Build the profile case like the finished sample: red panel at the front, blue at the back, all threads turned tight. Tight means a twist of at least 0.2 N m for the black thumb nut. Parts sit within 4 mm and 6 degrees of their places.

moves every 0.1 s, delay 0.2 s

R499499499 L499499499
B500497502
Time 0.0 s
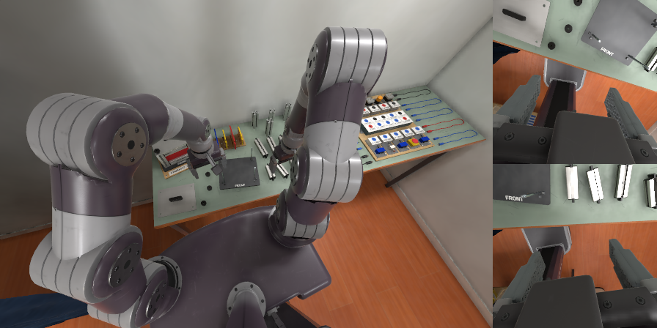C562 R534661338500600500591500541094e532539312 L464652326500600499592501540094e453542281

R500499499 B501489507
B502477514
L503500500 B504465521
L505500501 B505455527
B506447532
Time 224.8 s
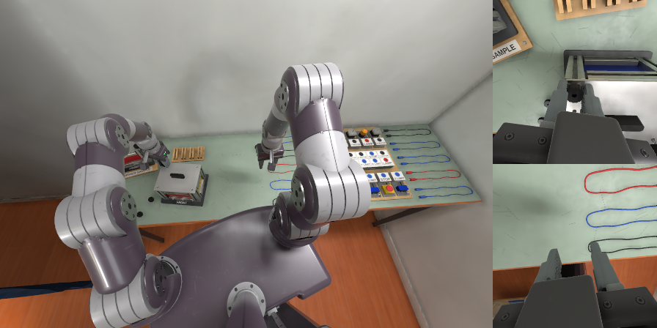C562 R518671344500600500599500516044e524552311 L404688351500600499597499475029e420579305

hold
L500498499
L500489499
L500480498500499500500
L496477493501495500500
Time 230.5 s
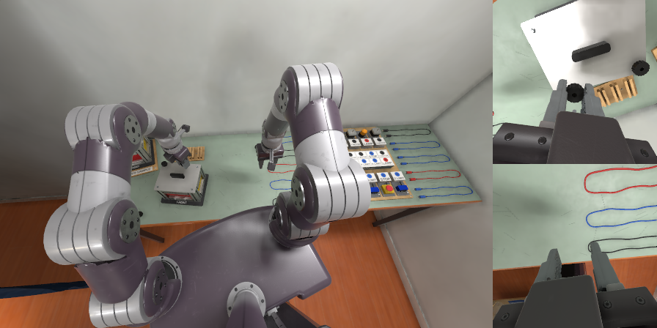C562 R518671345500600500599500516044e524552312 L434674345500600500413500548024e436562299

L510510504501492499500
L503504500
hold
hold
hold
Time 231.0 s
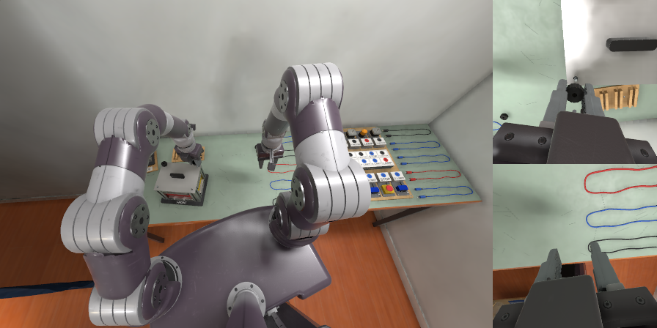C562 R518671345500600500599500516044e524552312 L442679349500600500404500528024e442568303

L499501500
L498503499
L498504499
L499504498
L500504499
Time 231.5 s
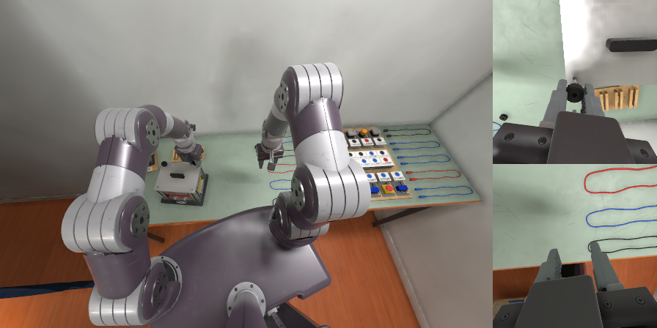C562 R518671345500600500599500516044e524552312 L441680349500600500404501529024e442569304

L500504499
L500504499
L500504499
L500504499
L500504498
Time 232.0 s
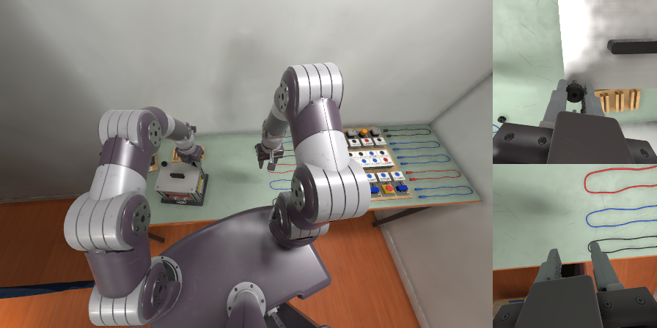C562 R518671345500600500599500516044e524552312 L441683349500600500404500529024e442571305

L500504498
L500504499
L499504499
L499504499
L500504499
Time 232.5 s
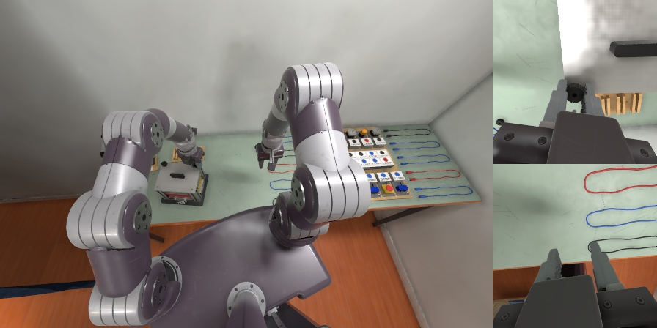C562 R518671345500600500599500516044e524552312 L441686349500600500404500529024e442573306

L500504499
hold
L500499499
hold
hold
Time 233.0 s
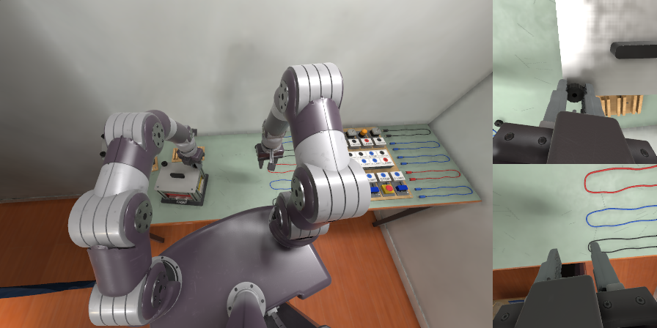C562 R518671345500600500599500516044e524552312 L441687349500600500404500529024e442574306

hold
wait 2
L500499499500524501500
L500500499500549501500
L500500499501560501500
L500500498501561501500
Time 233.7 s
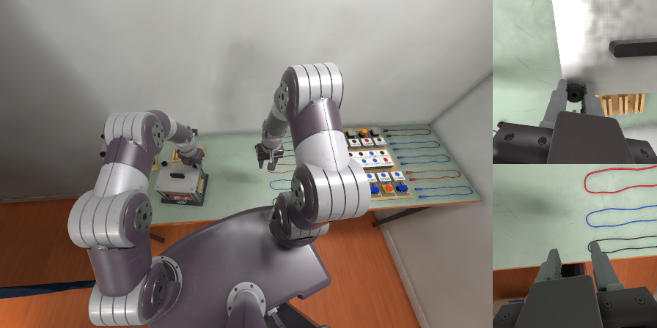C562 R518671345500600500599500516044e524552312 L441687349500600499413500549024e442574306

L500500498500560501500
L500500498500560501500
L500500498500561500500
L500500498500561500500
L500500498500561501500
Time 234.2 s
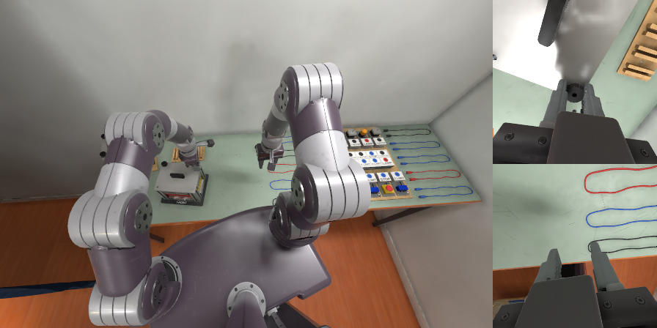C562 R518671345500600500599500516044e524552312 L441687349500600500505500600024e442574306

L500500498500560501500
L500500498500560501500
L500500498499560501500
L500500498499561501500
L500500498500561501500
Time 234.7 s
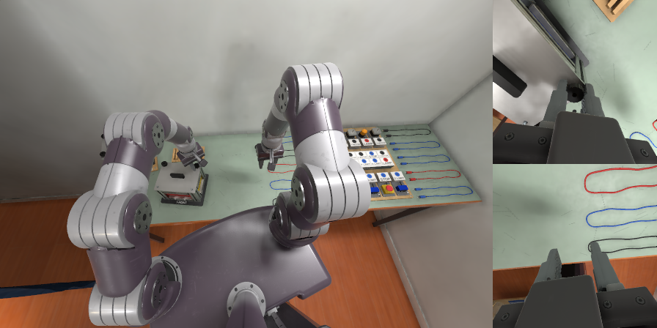C562 R518671345500600500599500516044e524552312 L441687348500600501591500541024e442573306

L499500499500560501500
L499500499500560501500
L499500499500560501500
L500500499500561501500
L500500499500561501500
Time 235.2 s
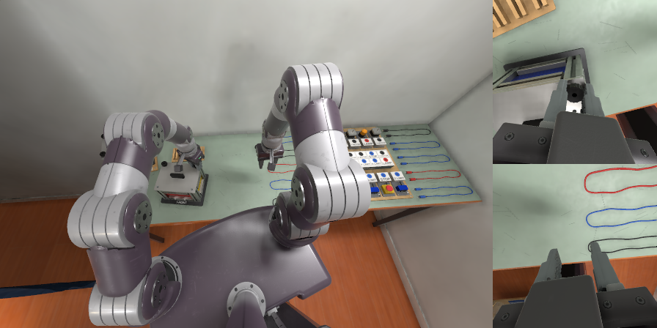C562 R518671345500600500599500516044e524552312 L441687349500600500577500437024e441574306

L500500499501561501500
L500500499501560501500
L500500499500560501500
L500500499500560500500
L500500499500560500500
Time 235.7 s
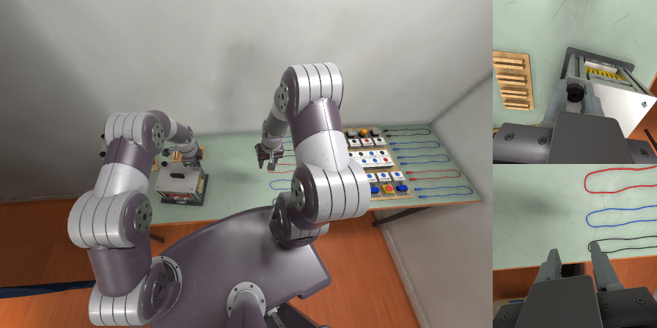C562 R518671345500600500599500516044e524552312 L441687349500600500478500403024e442574306

L500500499500560500500
L500500499500553500511
L500499499500512500500
L500498499501467500500
L500498499501444500500
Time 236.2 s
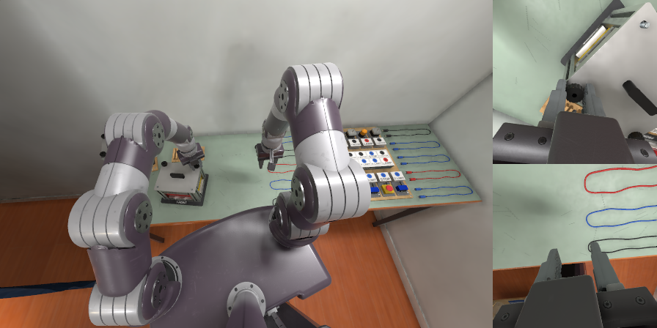C562 R518671345500600500599500516044e524552312 L441687349500600499408500461034e442574306

L500498498500439499500
L500498499500439499500
L499499499500438500500
L500499499500438500500
L500499499500439499500
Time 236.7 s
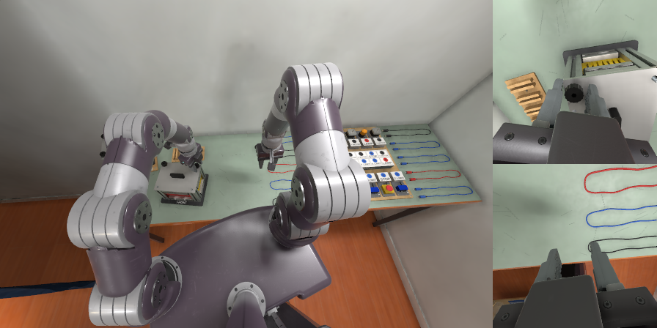C562 R518671345500600500599500516044e524552312 L441687349500600500481500402034e442574306

L500499499500439499500
L499499499500439499500
L500499499500439500500
L500499499500438500500
L500499499500439499500
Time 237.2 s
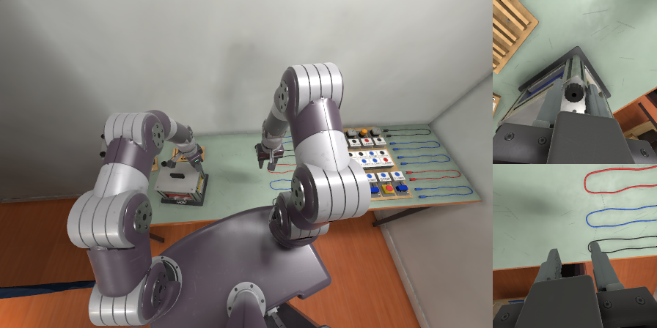C562 R518671345500600500599500516044e524552312 L441687349500600500580500440034e442574306

L500499499500439499500
L499500499500439499500
L500500499500439500500
L500499498500439500500
L500499499501438500500
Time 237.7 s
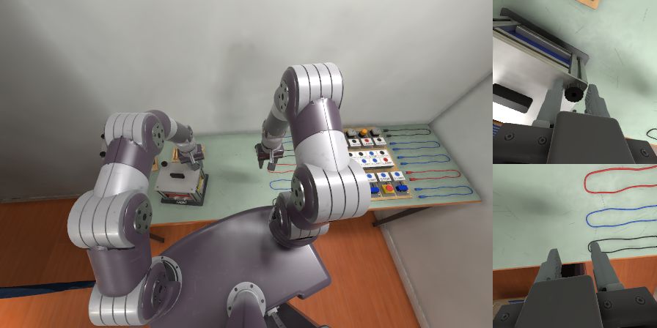C562 R518671345500600500599500516044e524552312 L441687349500600500593500536034e442574306

L499499499501438499500
L500499499500438499500
L500499499500439499500
L500499499500439500500
L500499498500439500500
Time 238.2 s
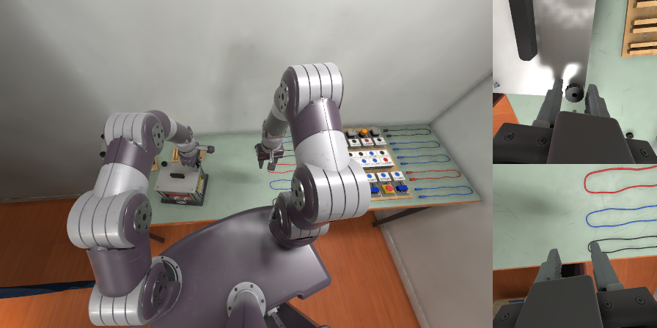C562 R518671345500600500599500516044e524552312 L441687349500600499497501600034e442574306

L500499499501439500500
L499499499501439499500
L499499499500447499481
L500499499500488500500
L500500499500534501500
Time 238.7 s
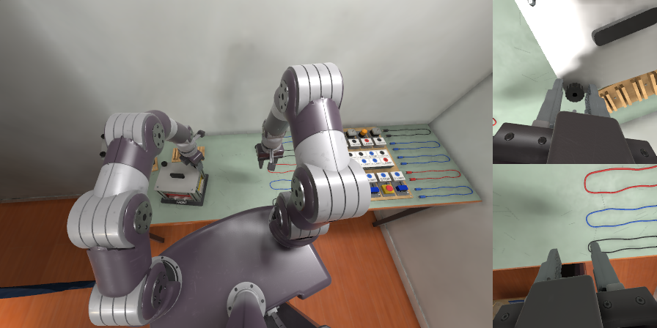C562 R518671345500600500599500516044e524552312 L441687349500600500409500542033e441574306

L500500499500557501500
L500500499500562500500
L500500499500561500500
L500500499500562500500
L500500499500562500500
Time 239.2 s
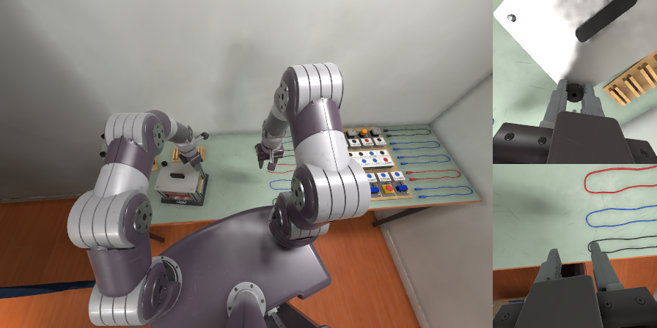C562 R518671345500600500599500516044e524552312 L441687349500600499456500590024e442574306

L500500499501561501500
L500500499501561501500
L500500499500561500500
L500500499499562500500
L500500498500561501500
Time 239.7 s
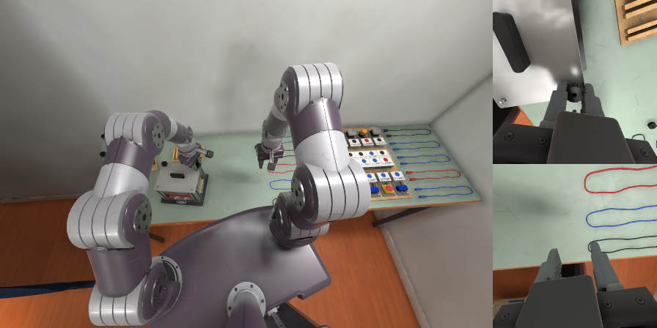C562 R518671345500600500599500516044e524552312 L441687349500600500562500579024e442574306

L500500499500561501500
L500500498500562501500
L500500498500561501500
L500500498500562501500
L500500498500561501500
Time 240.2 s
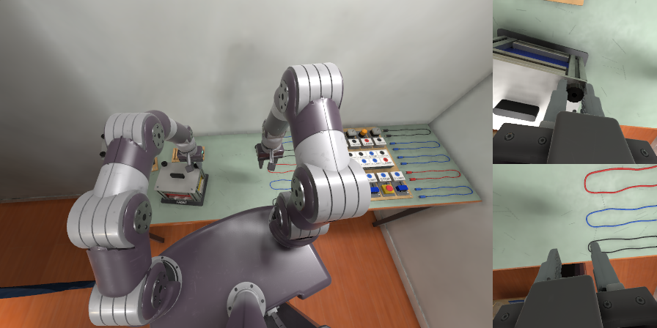C562 R518671345500600500599500516044e524552312 L441687349500600500598500479024e442574306

L500500499500561501500
L500500499500561501500
L500500499500562501500
L500500499500561500500
L500500499500561500500
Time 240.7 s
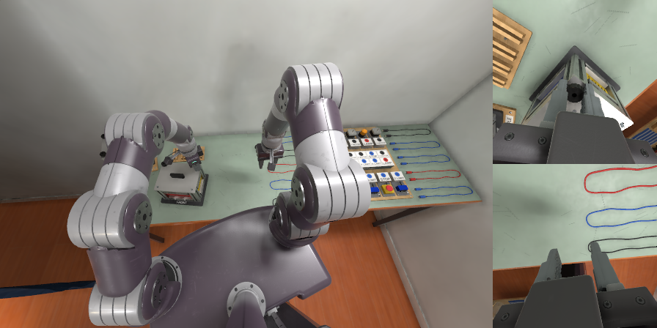C562 R518671345500600500599500516044e524552312 L441687349500600499524500403023e442574306

L500500499501561501500
L500500499501562501490
L500500499500562501500
L500500499500557500500
L500500499500537500500
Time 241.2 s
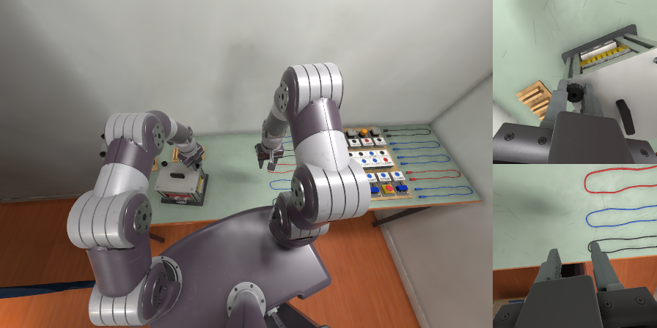C562 R518671345500600500599500516044e524552312 L441687349500600500423500436023e442574306

hold
hold
L500500499500500500500
hold
L500500499500496500511
L500500499500475500500
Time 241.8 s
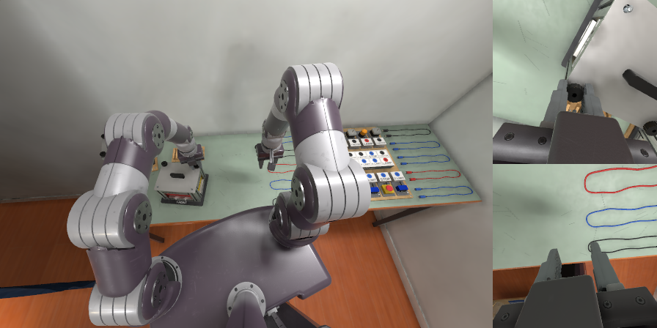C562 R518671345500600500599500516044e524552312 L441687349500600500403500476023e442574306

L500499499500452500500
L500498499500441500500
L500498499501439499500
L499499499501438499500
L499499499500438499500
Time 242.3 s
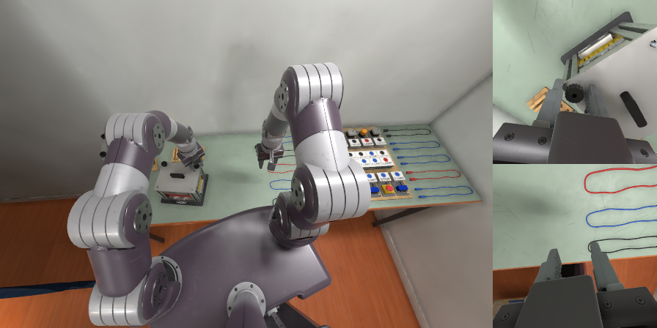C562 R518671345500600500599500516044e524552312 L441687349500600500440500420034e442574306

L500499499499439500500
L500499499500438500500
L500500499500439500500
L500499499500439499500
L500499499500439499500
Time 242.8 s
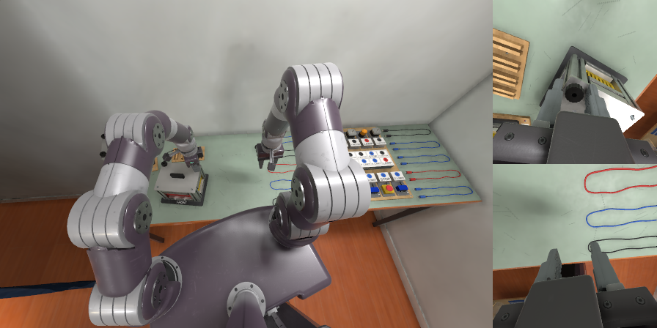C562 R518671345500600500599500516044e524552312 L441687349500600500537500407034e442574306

L499499499500439499500
L499499498500439500500
L500499499500439500500
L500499499501438499500
L500499499501439499500
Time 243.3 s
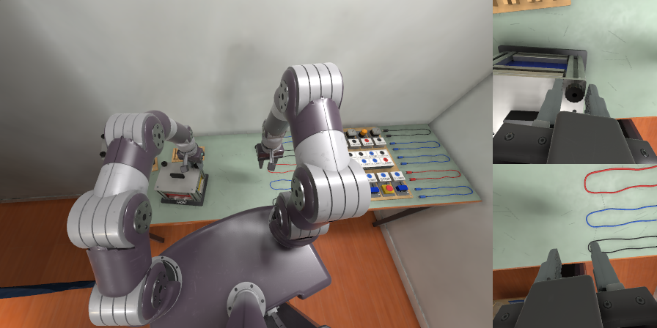C562 R518671345500600500599500516044e524552312 L441687349500600499600500503034e442574306

L500499498500438499500
L500500498500439499500
L500500499500439500500
L500499499500438500500
L500499499500439499500
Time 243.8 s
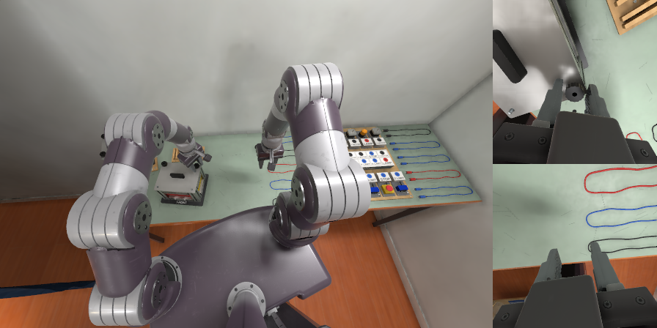C562 R518671345500600500599500516044e524552312 L441687348500600500541500591034e442574306

L499499499501439499500
L499499499500439500500
L500499499500439500500
L500499499501439499500
L500499499501447499481
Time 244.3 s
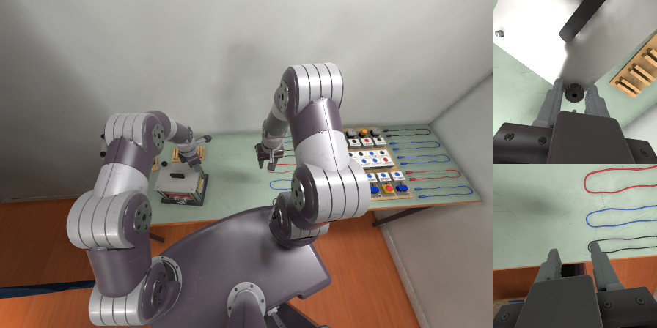C562 R518671345500600500599500516044e524552312 L441687349500600499436500577034e442574306

L500499499500488500500
L500499498500533501500
L500500499500557501500
L500500499500562501500
L500500499500562500500
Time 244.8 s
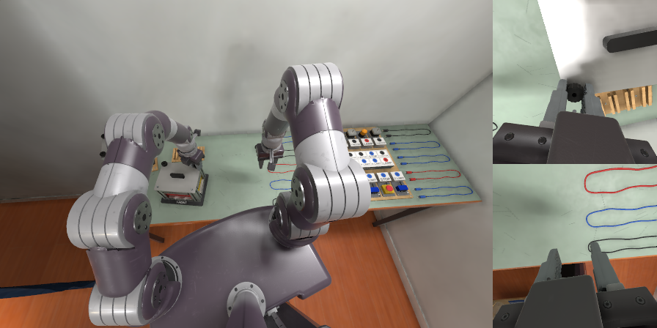C562 R518671345500600500599500516044e524552312 L441687349500600500421500562023e442574305

L500500499500561501500
L500500499500561501500
L500500499500561501500
L500500499500561501500
L500500499500561501500
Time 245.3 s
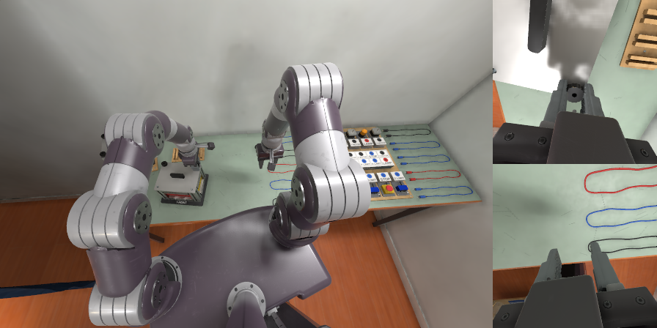C562 R518671345500600500599500516044e524552312 L441687349500600500522500598023e442574306

L500500499500562500500
L500500498500562500500
L500500498500561501500
L500500498500561501500
L500500498500561501500
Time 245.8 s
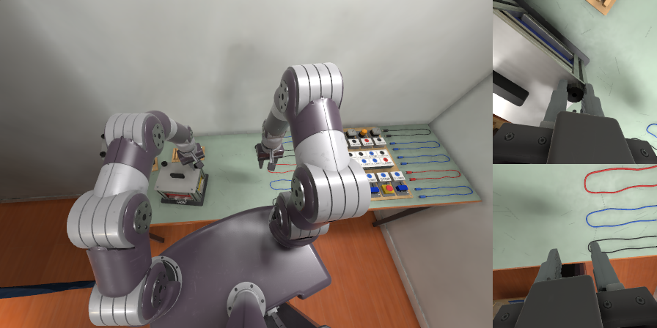C562 R518671345500600500599500516044e524552312 L441687349500600500594500534023e442574306

L500500498500562501500
L500500498500562501500
L500500499500561501500
L500500499500561501500
L500500499501562501500
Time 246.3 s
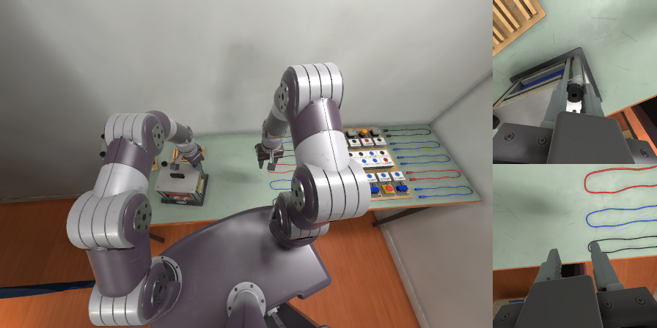C562 R518671345500600500599500516044e524552312 L441687349501600500571499430023e442574306

L500500499501562501500
L500500499501561501500
L500500499501561501500
L500500499501562501500
L500500499501562501500
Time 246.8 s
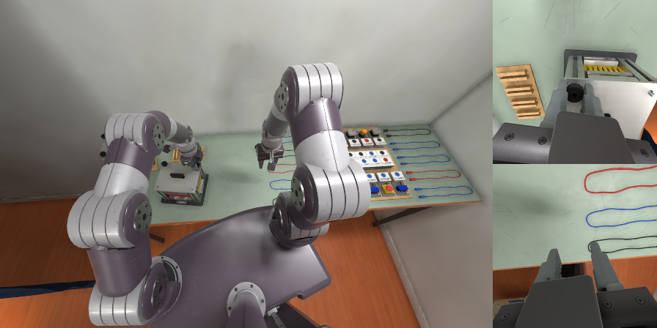C562 R518671345500600500599500516044e524552312 L441687349500600499469499405023e442574306

L500500499501553500511
L500500499501512500500
L500500499501467500500
L500499499500444500500
L499498499500439499500
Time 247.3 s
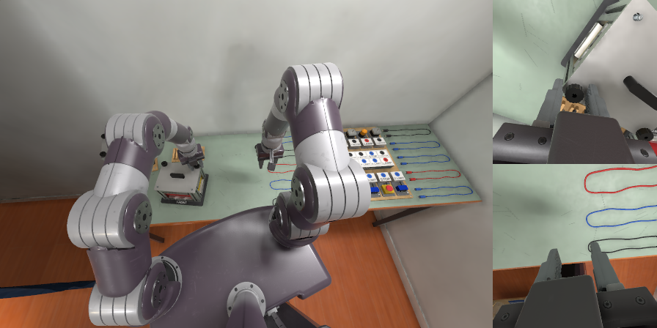C562 R518671345500600500599500516044e524552312 L441687348500600500412500452034e442574306

L499498499500438499500
L500499499500439500500
L500499499500438500500
L500499499500439500500
L500499499500439499500
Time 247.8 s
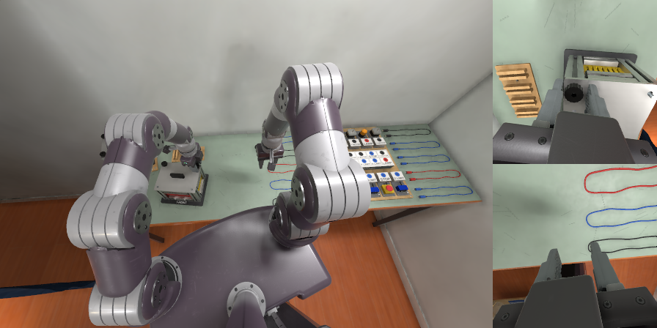C562 R518671345500600500599500516044e524552312 L441687349500600500503500400034e442574306

L500500499501438499500
L499500499500438500500
L499499499500439500500
L500499499500439499500
L500499499500439499500
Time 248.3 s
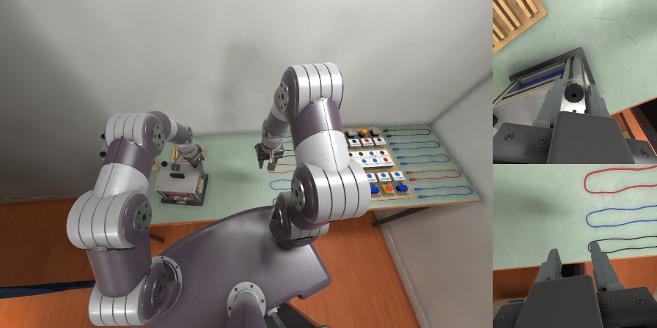C562 R518671345500600500599500516044e524552312 L441687349500600500592500460034e442574306

L500499499500439499500
L500499499500439500500
L500499498500438500500
L500499499501439499500
L500499499501439499500
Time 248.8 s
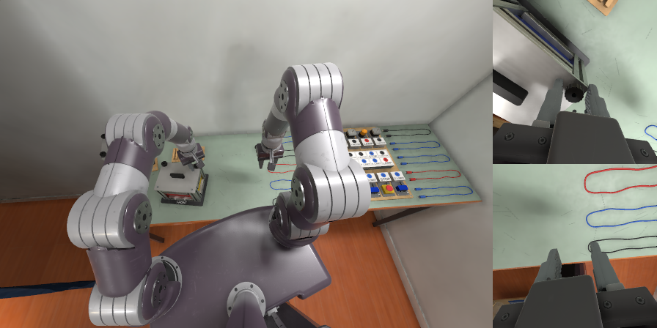C562 R518671345500600500599500516044e524552312 L441687349500600499576501565034e442574306

L499499499500439499500
L499499499500439499500
L500499499500438500500
L500499498500439500500
L500499499500439500500
